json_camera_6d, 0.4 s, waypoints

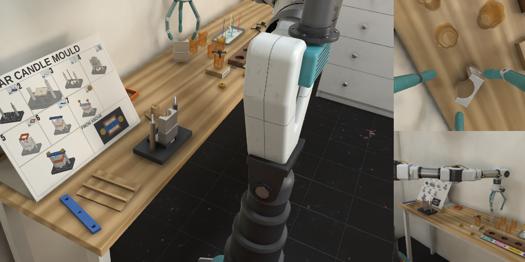R -64 -397 1571, -6 80 59, 12 59 -80, 86, tips 0 -49 200, 43 25 200, -43 25 200. Base. Camera 718, 6 -81 -59
{"arm": {"position": [-0.064, -0.397, 1.571], "rotation": [0.991, -0.025, 0.132, 0.121, 0.594, -0.795], "gripper": 0.086, "thumb": [0.000, -0.049, 0.200], "index": [0.043, 0.025, 0.200], "middle": [-0.043, 0.025, 0.200]}, "base": [0.000, 0.000, 0.000]}

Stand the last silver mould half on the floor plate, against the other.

{"arm": {"position": [-0.066, -0.378, 1.584], "rotation": [0.991, -0.025, 0.132, 0.121, 0.593, -0.796], "gripper": 0.086, "thumb": [0.000, -0.049, 0.200], "index": [0.044, 0.025, 0.200], "middle": [-0.042, 0.025, 0.200]}, "base": [0.000, 0.000, 0.000]}
